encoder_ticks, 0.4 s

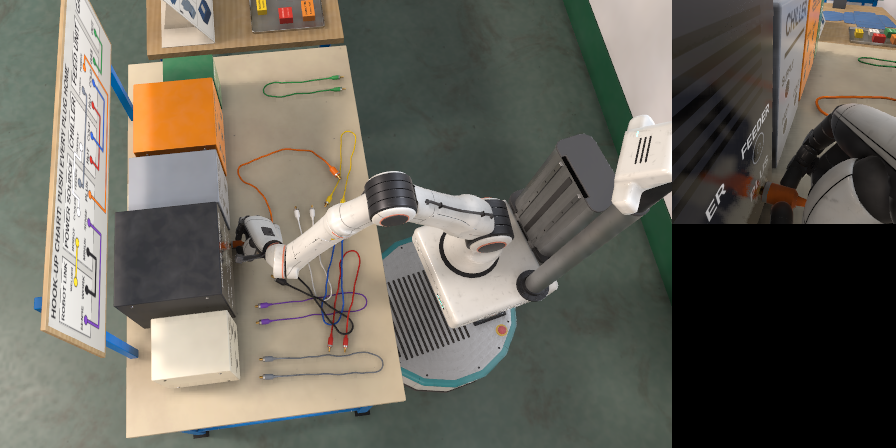R joints 12 44 106 102 -45 14, 674 -275 36, 50 -13 -85, -25 -97 1, 4, tips 25 49 153, 26 84 156, 9 64 89, -15 61 80, -31 59 72. Torso joints 584. Base. Camera 632 372 1683, -15 -35 -93, -94 33 3
2185,2544,3258,3206,1539,2206,4,25,49,153,26,84,156,9,64,89,-15,61,80,-31,59,72,584,0,0,2048

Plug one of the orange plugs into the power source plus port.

2184,2555,3232,3224,1540,2182,0,29,66,146,29,65,146,9,64,89,-15,62,79,-31,59,72,584,0,0,2048
